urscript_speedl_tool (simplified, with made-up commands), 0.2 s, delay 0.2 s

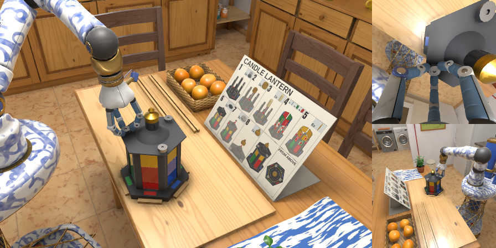R -156 561 701, 12 99 -1, 56 -8 -82, 19, tips 0 -18 145, 17 7 146, -14 9 145. Base. Camera 763, 2 61 79, 100 -3 0

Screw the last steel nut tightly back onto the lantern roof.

speedl(in_tool([0.000, 0.001, -0.002, 0.01, 0.00, 0.63]), a=5)
rq_move(214)
set_thumb([0.000, -0.022, 0.005])
set_index([0.019, 0.008, 0.006])
set_middle([-0.016, 0.008, 0.005])
set_base([0.000, 0.000, 0.00])
